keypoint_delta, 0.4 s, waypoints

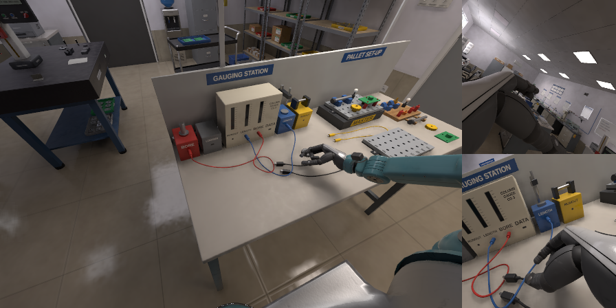R 281 489 465, -87 49 10, 11 0 99, 11, tips 15 29 125, 16 66 125, 7 43 74. L -417 -90 -162, -49 4 87, 82 37 44, 96, tips 15 12 123, 21 -106 124, 4 -106 125. Base. Head -22 45. Camera 543, 0 71 71, 100 0 0

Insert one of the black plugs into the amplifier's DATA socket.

R440511518498494478494495488t500500500i500500500m500500500 L500500500
